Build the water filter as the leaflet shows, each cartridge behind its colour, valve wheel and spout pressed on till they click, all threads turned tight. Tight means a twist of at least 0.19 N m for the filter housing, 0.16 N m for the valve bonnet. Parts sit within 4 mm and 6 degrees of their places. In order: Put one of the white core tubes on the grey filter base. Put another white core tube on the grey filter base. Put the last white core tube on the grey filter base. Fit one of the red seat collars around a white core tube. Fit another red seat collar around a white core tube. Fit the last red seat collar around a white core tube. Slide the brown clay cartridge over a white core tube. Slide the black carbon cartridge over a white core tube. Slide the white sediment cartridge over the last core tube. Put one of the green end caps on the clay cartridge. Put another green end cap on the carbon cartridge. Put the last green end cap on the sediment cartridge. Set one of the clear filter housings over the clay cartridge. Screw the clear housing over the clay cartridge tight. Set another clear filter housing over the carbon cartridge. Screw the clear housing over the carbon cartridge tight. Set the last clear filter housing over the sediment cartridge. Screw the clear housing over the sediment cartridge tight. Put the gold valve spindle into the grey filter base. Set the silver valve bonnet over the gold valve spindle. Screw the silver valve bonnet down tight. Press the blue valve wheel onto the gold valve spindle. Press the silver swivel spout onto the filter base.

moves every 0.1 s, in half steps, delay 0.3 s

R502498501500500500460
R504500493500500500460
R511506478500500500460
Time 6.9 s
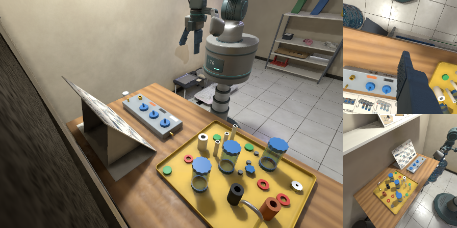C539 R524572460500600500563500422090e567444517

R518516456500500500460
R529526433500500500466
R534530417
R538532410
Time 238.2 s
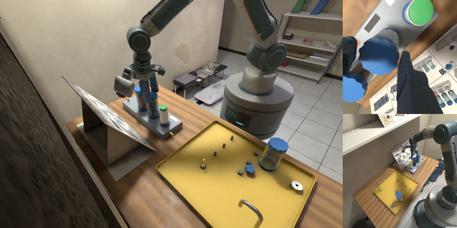C539 R467603404500600500465500406063e547491429

R493496505498544501500
R492498506500554500500
R492498507501556502500
R493498507501556502500
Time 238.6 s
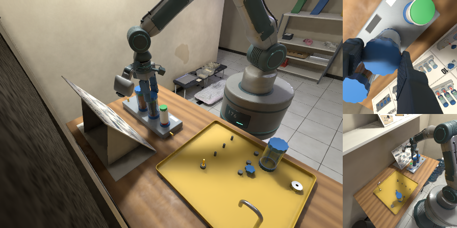C539 R467603405500600500455500411055e546491429

R495498510501556502500
R495498511501556501500
R496498512502556501500
R497498512502556501500
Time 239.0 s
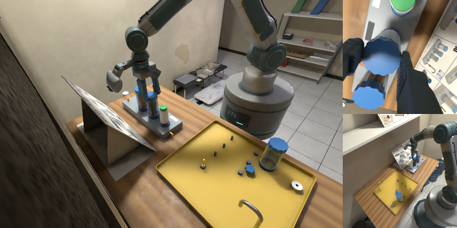C539 R465603406500600500423500436054e545492430

R498498513502556501500
R500498513502556501500
R501498513502556500500
R502498512502556500500
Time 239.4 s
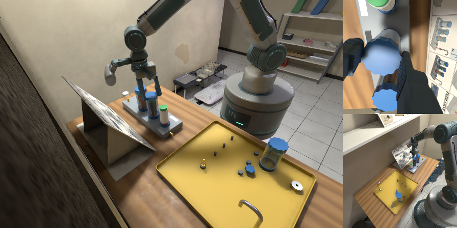C539 R463603409500600499404500472054e544492431

R504498512502556500500
R505498512502556500500
R506498513502556500500
R508498512500556500500
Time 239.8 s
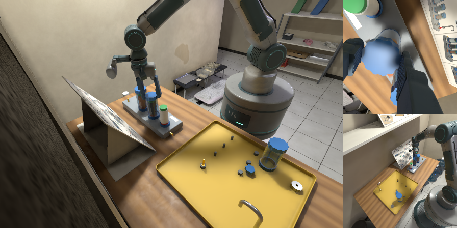C539 R463603411500600499401500512054e544492432

R509498512502556499500
R510498511502556499500
R511498510500552500500
R509498505500534500500
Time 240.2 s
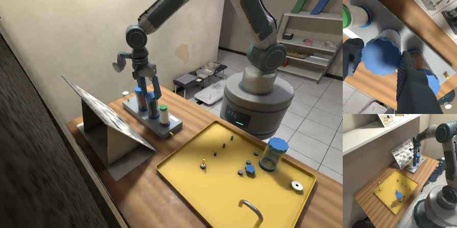C539 R464603414500600499414500551054e545491433

hold
hold
hold
R503498500500502500510
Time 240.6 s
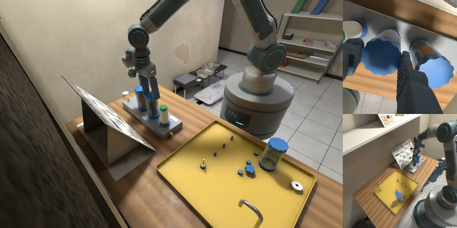C539 R465603416500600499432501573054e546490434

R503498500500502500508
hold
hold
hold
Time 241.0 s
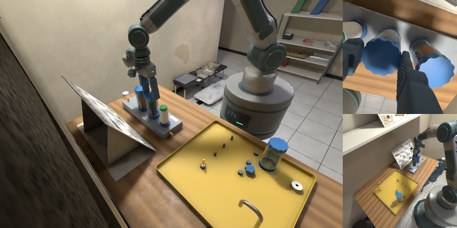C539 R465603416500600499432501574065e546490434

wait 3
R501496501500500500504
R499494504
R499482504500498500500
R501466501
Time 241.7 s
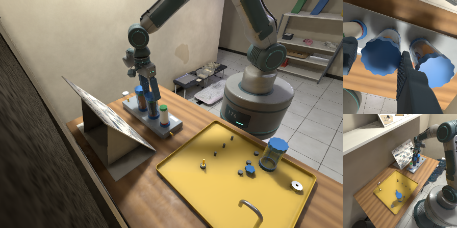C539 R465603416500600499433501574063e546490434

R507446496501496501500
R518434490500490500500
R542432473500472500500
R566438459500454500500
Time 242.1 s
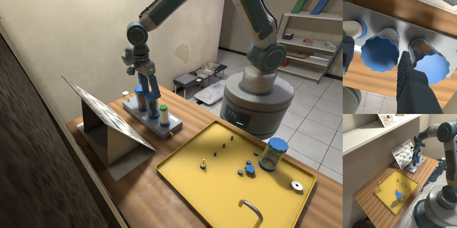C539 R465599416500600499432501573067e548489435

R587454447500442500500
R594470442500436500500
R594484439500432500500
R595490438499430498500
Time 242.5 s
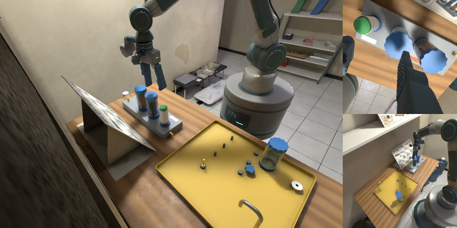C539 R474586410500600500416500555067e561482434

R599492439499432498500
R598494439500432498500
R598496437500430498500
R597498437500430498500
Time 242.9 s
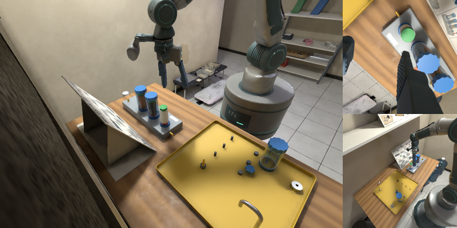C539 R493583397500600500400500509067e574476433

R596500438499432498500
R598502438499432497500
R597502438499432497500
R596504438498430499500
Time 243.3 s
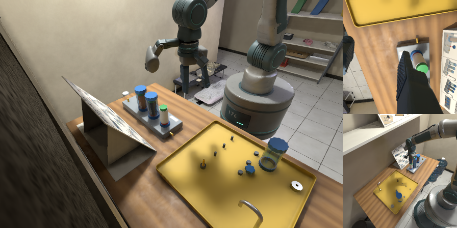C539 R513583384499600501408500460067e584474432

R596506438499430499500
R598508439499432498500
R596508439498432497500
R597510438498432496500
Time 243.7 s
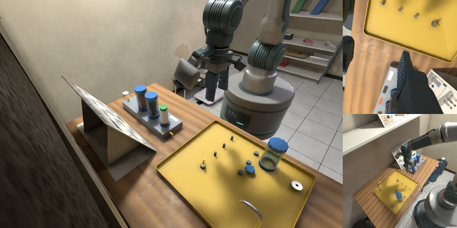C539 R533584371499600501439500421067e591473432

R595512439499432496500
R595514438500432498500
R595516437498432498500
R596520437498432498500
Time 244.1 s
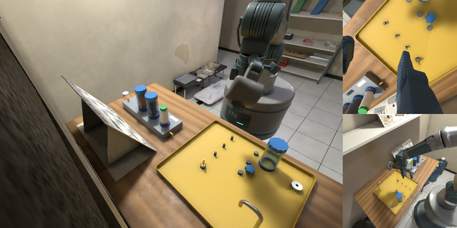C539 R553586358499600501484501401067e595473429

R593528440498434498500
R586540446499438498500
R571552456499450497500
R551558467499464497500
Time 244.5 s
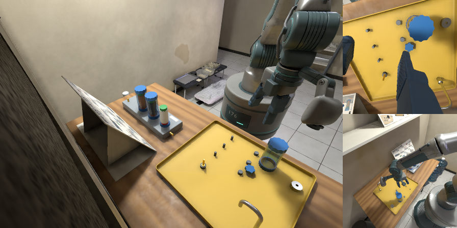C539 R573590345499600501533501406067e598474421

R528550480498480496500
R510536493497492498500
R503516503498498499500
hold
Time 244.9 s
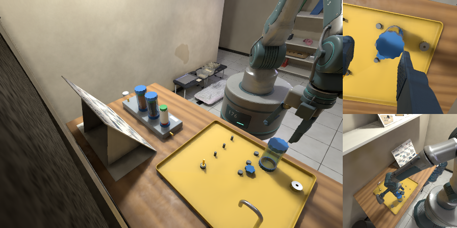C539 R586601337499600501562501421067e599478410

R502498501
hold
hold
hold
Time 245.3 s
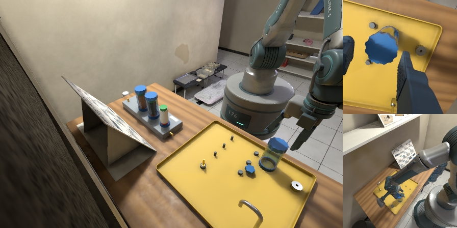C539 R587604336500600500563500422067e599478409

R499498504
R498500506
hold
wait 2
R499514504
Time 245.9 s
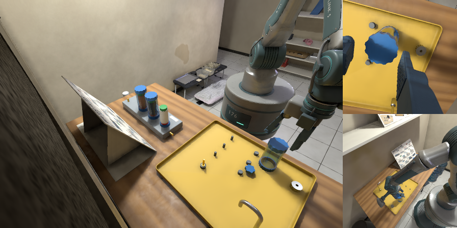C539 R587604337500600500563500422067e599478409

R499530507
R499536507
R499528504
R499516504
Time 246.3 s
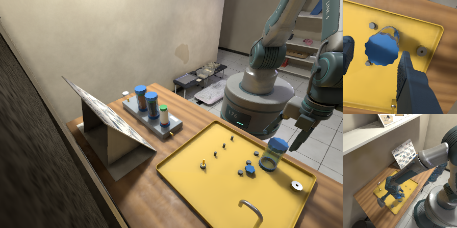C539 R586608337500600500563500422067e598479407

hold
hold
hold
R500498503500500500460
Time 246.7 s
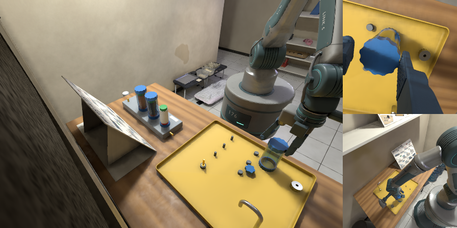C539 R586612337500600500563500422067e598480404

R500498503500500500460
R500498503500500500460
R500496503500500500460
R500496503500500500490
R500496503500500500490
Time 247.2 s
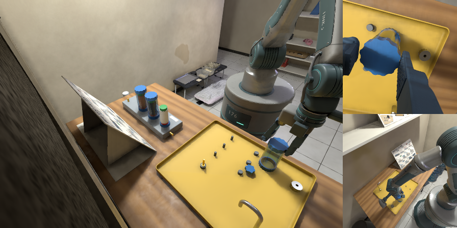C539 R586612337500600500563500422055e598480404

R500488503500500500490
R497472503500498500500
R487450510497492500500
R471430522500480500500
R450422536500468500500
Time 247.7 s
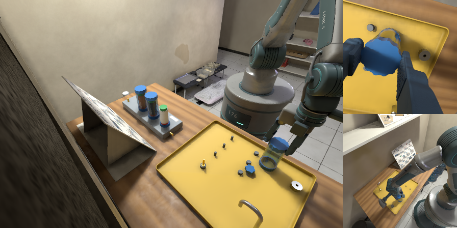C539 R586610338500600500564500423055e598480406

R433428544500456500500
R423440552501450501500
R419448556503446500500
R415454556503444501500
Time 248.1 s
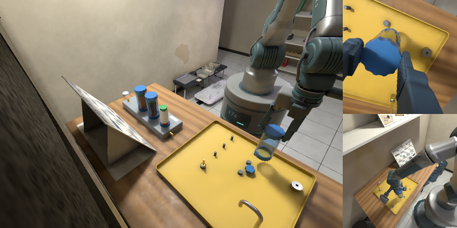C539 R577596343500600499579499438055e597475419

R413456558501442502500
R413456559501442504500
R414454558503442503500
R414456558502444502500
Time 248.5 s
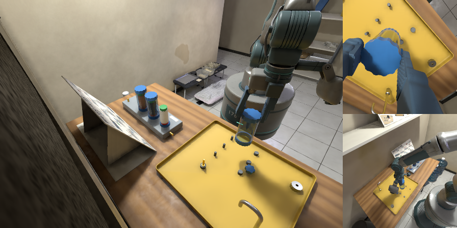C539 R559586355501600499597499474055e595473429

R413458558502444502500
R413458557502442502500
R412458557502442502500
R412460557501442502500
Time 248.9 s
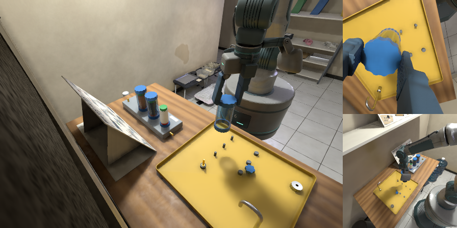C539 R541577366501600499599499515055e595472434

R410464560503442503500
R411470560504440502500
R410476561502440501500
R409480560502438501500
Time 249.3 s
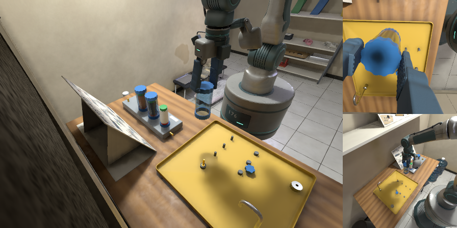C539 R523569378501600499584500555055e591472436

R407484562503438503500
R407492559502438503500
R407504559501440502500
R419520553501446502500
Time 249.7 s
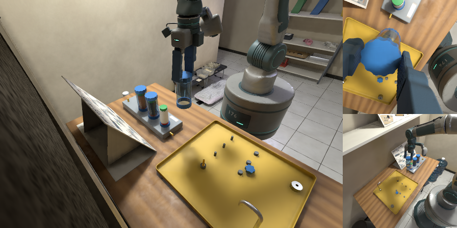C539 R504565390501600500552500585055e583474435

R436536543501458502500
R459542526501472504500
R482538513500486502500
R497524504
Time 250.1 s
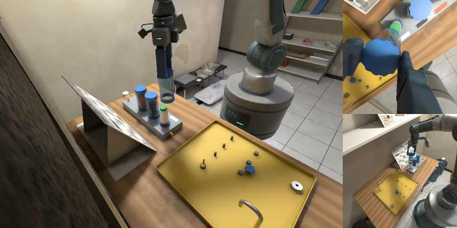C539 R487569401501600500516500599055e572477434

R502510500
hold
R502498500
hold
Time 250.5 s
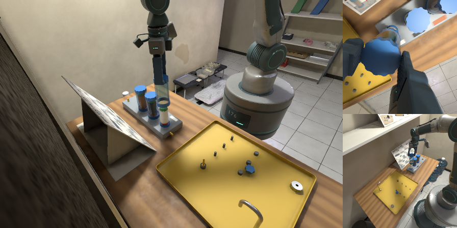C539 R485575402501600500510500599055e569478434

hold
hold
R504496498
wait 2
R504498500
hold
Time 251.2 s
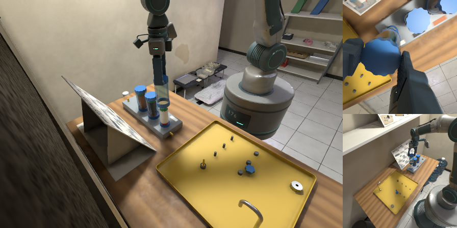C539 R485575402501600500510500599055e569478434

R504500500
R502512500
R502532500
R502558500
R502574500
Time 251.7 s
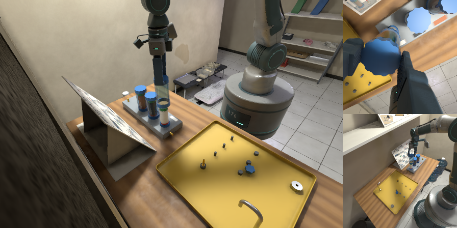C539 R485576402501600500510500599055e568478434

R502578500
R502574500
R504556500
R502536500
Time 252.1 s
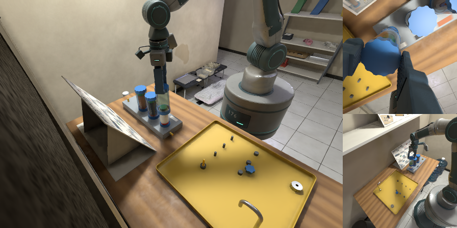C539 R485589402501600500510500599055e563481431

R504520500
R502512500
R502504500
hold
